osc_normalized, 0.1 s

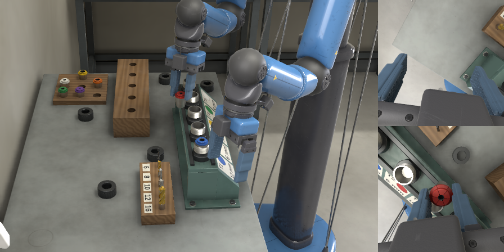R 405 16 219, 15 9 -98, 55 -84 0, 33. L 487 366 242, 17 6 -98, 0 -100 -6, 94. Base. Camera 1051 1127 947, -44 -72 -54, -87 50 4

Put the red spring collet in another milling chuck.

[-0.026, 0.119, -0.016, -0.009, 0.000, 0.016, 0.56, 0.000, 0.000, 0.000, 0.000, 0.000, 0.000, -1.00, 0.000, 0.000, 0.000]
